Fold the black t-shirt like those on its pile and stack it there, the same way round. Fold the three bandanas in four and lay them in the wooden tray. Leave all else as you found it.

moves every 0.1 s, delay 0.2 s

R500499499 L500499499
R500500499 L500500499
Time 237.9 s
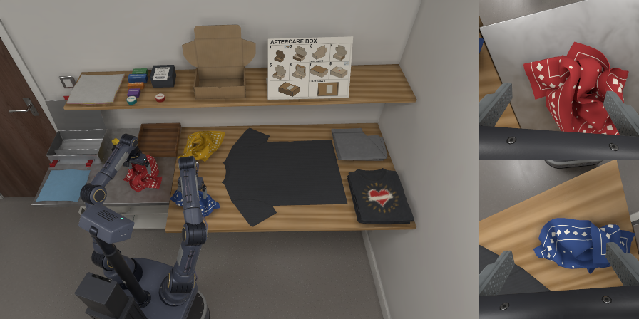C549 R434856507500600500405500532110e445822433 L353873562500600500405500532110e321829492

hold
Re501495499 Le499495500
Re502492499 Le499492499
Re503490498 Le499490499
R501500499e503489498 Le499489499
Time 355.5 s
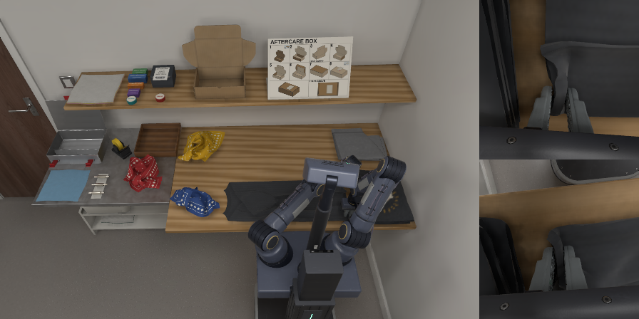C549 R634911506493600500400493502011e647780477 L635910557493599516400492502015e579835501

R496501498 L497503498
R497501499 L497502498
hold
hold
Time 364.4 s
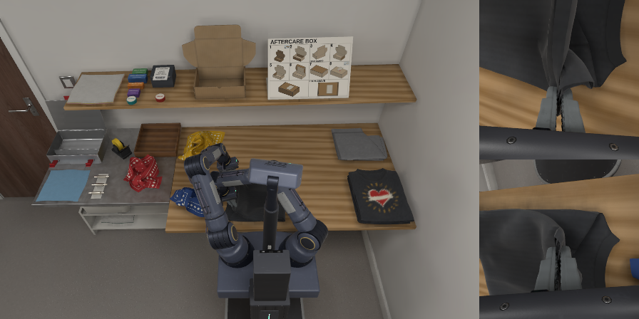C549 R483887509537593499407537502004e528794487 L484887559537593503407537502005e448787494

R492529498501500495500 L491529498499501495500
R494524498501500496500 L494524498500500495500
R497517498501500497500 L497517498501500497500
R499511499 L498511499501500498500
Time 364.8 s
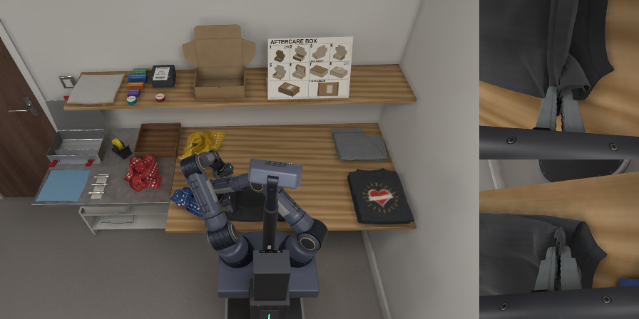C549 R478900509545589499411545502004e517806488 L479900559544590499410544502005e442795501

R500505499 L501505499
hold
hold
R501500499500500499500
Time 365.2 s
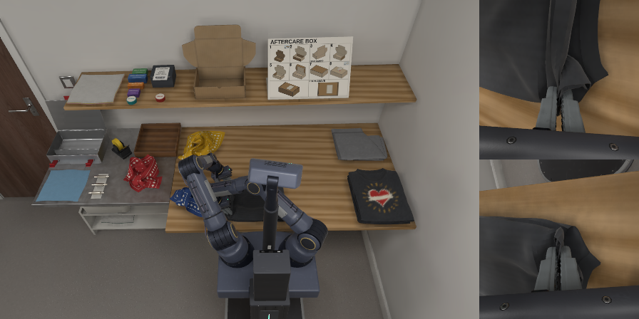C549 R477904509547589499412547502004e513811488 L478905559547588499412547502005e439799504

hold
hold
R500500499500500501510 L499500500
R499500499500500501516 L498500500500500500514
R499500499500500501500 L498500499499500501500
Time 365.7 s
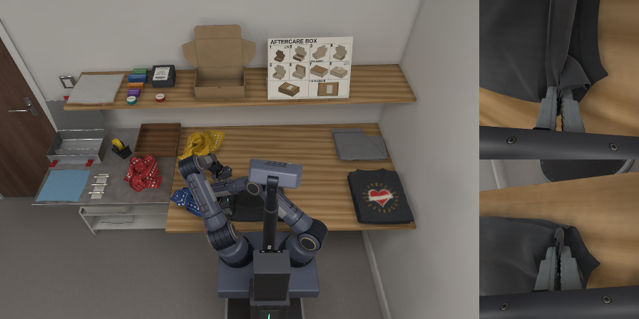C549 R477905509547588499412547502004e513811488 L478905559547588499412547502005e439799503

R498499499500500502517 L498498498499500502522
R489496497500500505500 L489496497499500505500
R479493495499500508500 L479493495499500508510
R478485495498500511500 L478484495498500512500
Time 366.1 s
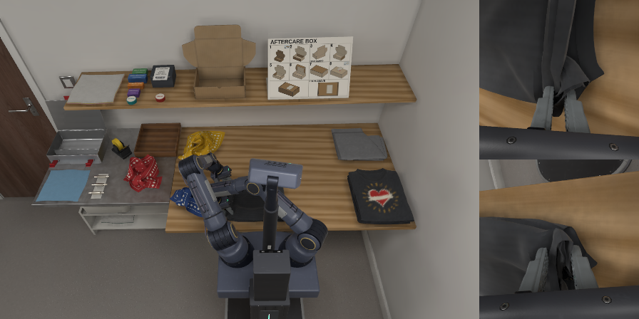C549 R476905509545589499411545502027e513811488 L477905560546589499411546502020e439799504

R485477496497500513505 L486476497497501513503
R498474499497500513500e524473511 L498475499498501513500
R510478501498500512504e530470512 L509479501498500512504
R525484505499500510500 L525485504498500510500
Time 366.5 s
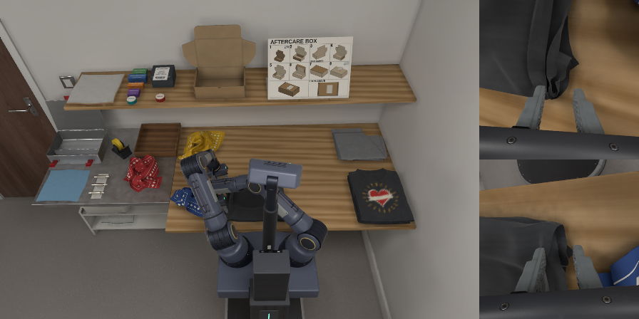C549 R468899509532595499405532502032e515807488 L469899560532595499405532502033e443793500

R537487507498500509504 L538487506498500509503
R545490508498500508500 L546491507498500509500
R547494508498500508500 L547494508498500508500
R543497507499500506500 L542497507499500506500
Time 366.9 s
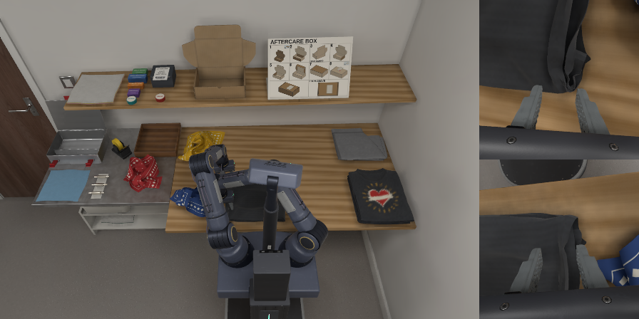C549 R477892509516599500401516502040e531793489 L478892560517599499401517503040e454787498

R540498506499500504500 L539498507500500504500
R539499506499500503500 L539499507500500503500
R539500507499500503503 L540499506499500503503
R539500507500500503500 L540500506499500504500
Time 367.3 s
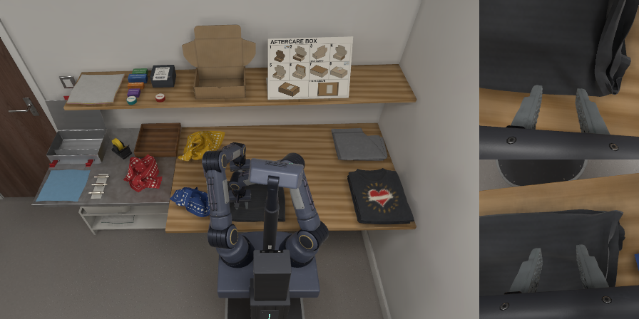C549 R495890508506600500400506502040e550783488 L496890559507600500400507502040e468787500

R539500507500500503500 L539500507500500504504
R539500506499500503500 L538500507500500503500
R538501506499500503500 L537501506500500503500
R539501507500500503500 L539501506499500503500
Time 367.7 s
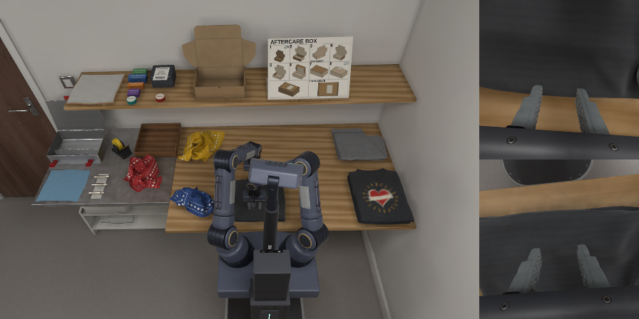C549 R512890508501600501400501502043e564778485 L513890559501600500400501502043e480789502

R538501506500500503500 L538501506499500503500
R538502506499500503500 L539502506500500503500
R537502506499500503503 L538502506500500503503
R535502506 L534502506500500502500
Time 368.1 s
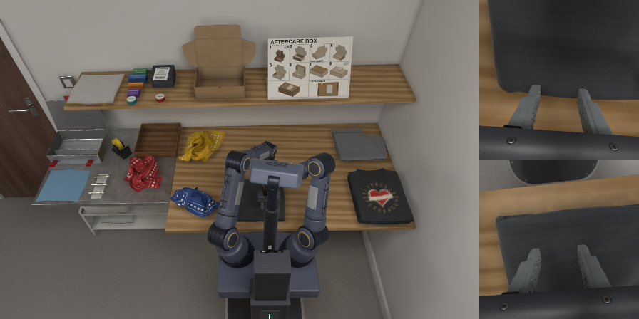C549 R529891507496600501400496502043e578775480 L530891558496600499400496502044e493793503

R529502505500500502500 L529502505500500502500
R520502503 L520502503
R514501501500500501500 L513501502500500501500
R506500501 L506500501
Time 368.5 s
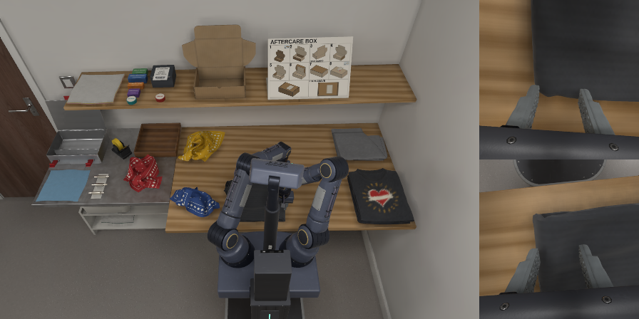C549 R544892507492600501400492502046e589774475 L545892558492600500400492502047e504799504

R502500500
hold
hold
hold
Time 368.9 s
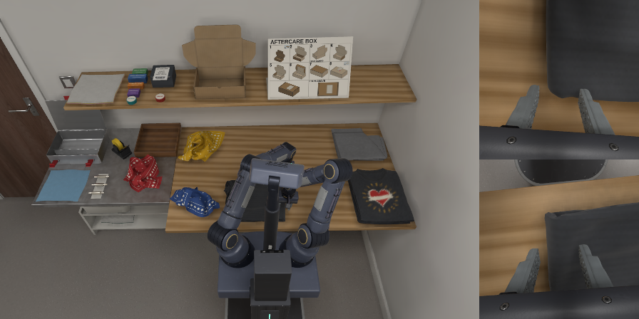C549 R548893507491600501400491502046e591774473 L549893558491600500400491502047e507801504

hold
R499499499
R498499499 L498499499
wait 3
R493500498500500500497 L494499498500500500497
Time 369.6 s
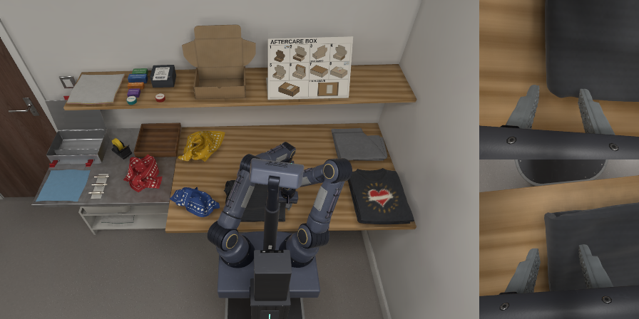C549 R547893507491600501400491502046e591774474 L548893558491600500400491502047e507801504

R486500497500500499500e492503509 L487499496
R475499496 L478500493500500499500
R467499496500500498500 L471500491500501498487
R459500494500500498488 L464500489501501498500
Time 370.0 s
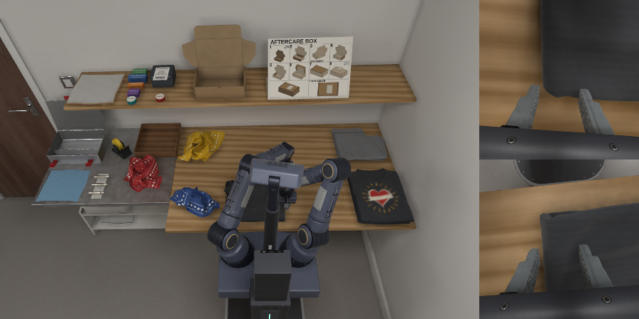C549 R545893507491600500400491502046e590775475 L546893558491600500400491502044e505800504

R454501493501500498481 L458500488501500498493
R454501493501500498500 L458500488500500498500
R455501493500500498493 L459501488500500498493
R456502493500500498500 L459502489500500498500
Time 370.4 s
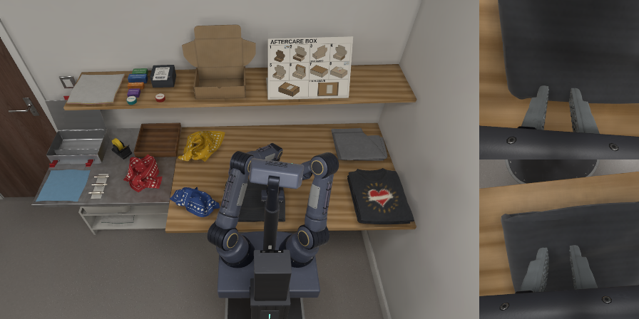C549 R528893509494600500400494502024e578777483 L531893557494600500400494503024e494793503

R458503493501500498493 L460502489500500498493
R458503493 L460503489501500498500
R460504493500500499500 L461504489501500498500
R461508494500501499500 L462508490
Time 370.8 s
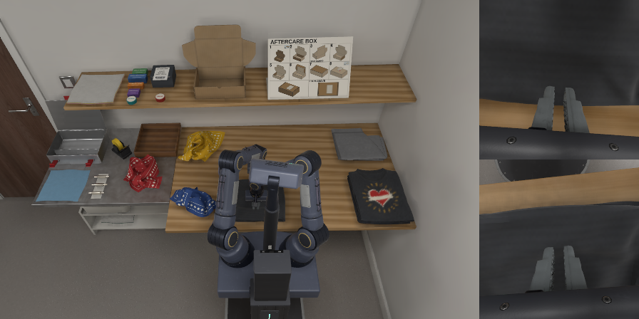C549 R509894510498600500400498502010e562781489 L512894557497600500400497503010e482789502

R463513494 L463512491
R469517495 L468516492500500500500
R475519495500499500503 L474519493500500500503
R483516497 L483516495
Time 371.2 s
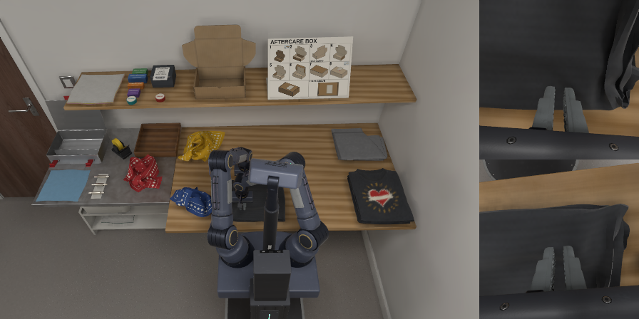C549 R492898512500600499400500503010e547787492 L496898556500600500400500503010e472788501

R489511498 L489511496
R495505498 L495505498500500500495
R499501499501500501495
L501499500
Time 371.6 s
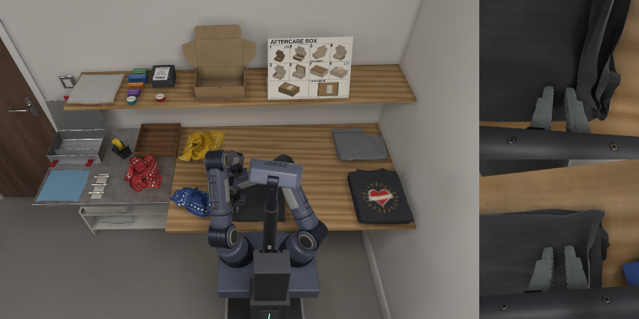C549 R483905512501600499400501502013e538793495 L486905556500600500400500503013e468790504

hold
R501499499500500500492
hold
R501499499500500500508
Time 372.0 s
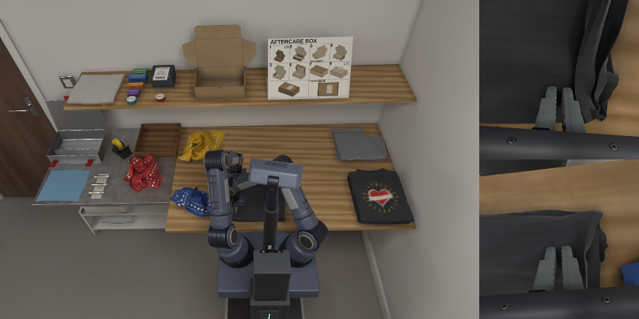C549 R483905512500600500400500502007e538793495 L486905556500600500400500503006e468790504

hold
hold
hold
hold
R502499500 L502499499
